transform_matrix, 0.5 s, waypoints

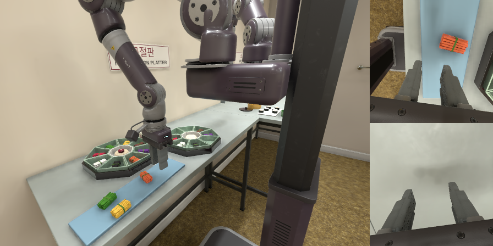R 302 -400 154, 0 -1 -100, -12 99 -1, 55. L 206 248 73, 1 -2 -100, 99 -10 1, 32. Base. Camera -167 553 372, 61 -72 -33, -77 -63 -4
right matrix: -0.993 -0.118 0.003 0.302 -0.118 0.993 -0.007 -0.400 -0.003 -0.007 -1.000 0.154; gripper: 0.055
left matrix: 0.101 0.995 0.006 0.206 0.995 -0.101 -0.016 0.248 -0.016 0.007 -1.000 0.073; gripper: 0.032
base: 0.000 0.000 0.000

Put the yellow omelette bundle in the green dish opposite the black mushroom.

right matrix: -0.993 -0.118 0.004 0.301 -0.118 0.993 -0.008 -0.400 -0.003 -0.008 -1.000 0.155
left matrix: -0.115 0.993 -0.002 0.191 0.993 0.115 -0.002 0.399 -0.002 -0.002 -1.000 0.057
